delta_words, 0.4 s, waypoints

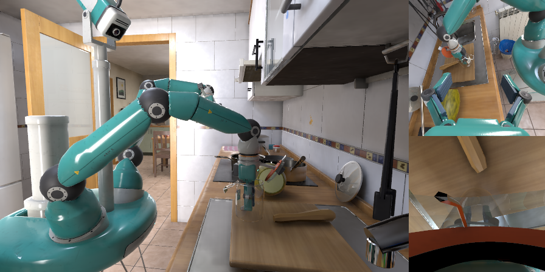R 144 283 685, 3 100 1, -39 2 -92, 24. L 16 13 963, 1 54 -84, -92 33 20, 96. Camera 1247, 0 10 100, 100 0 0

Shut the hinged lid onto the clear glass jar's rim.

R up 61 tipnear 1 ccw 1 tipright 4 close 11 L right 0
